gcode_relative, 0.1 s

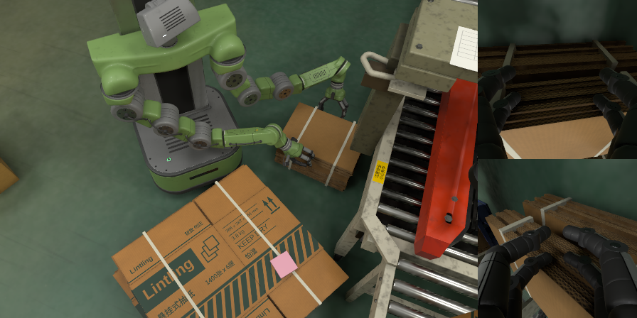R 352 469 173, 38 60 -70, -55 -46 -70, 13, tips 18 -15 147, 18 14 147, -18 15 147, -18 -15 147. L 147 712 168, 31 -13 -94, 76 62 16, 97, tips 18 57 147, 18 -57 147, -18 -55 147, -18 55 146. Camera 1046 -132 1671, -48 18 -86, 38 93 -2

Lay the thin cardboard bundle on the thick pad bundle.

T1 G91 G1 X1.2 Y-0.6 Z-6.7 A0.0 B0.0 C0.0 S13.1
T1 M100 (middle) 0.0 -0.9 -0.1
T2 G91 G1 X0.8 Y-0.8 Z-5.2 A0.0 B0.0 C0.0 S96.9
